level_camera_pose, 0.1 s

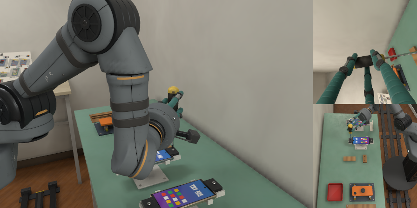R 51 221 653, 33 -3 94, 48 87 -14, 45. Base. Camera 1307, -1 33 95, 100 2 0
R513555413533497594548587486045 B500500500

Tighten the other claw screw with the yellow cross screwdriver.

R513553413533497594548587486032
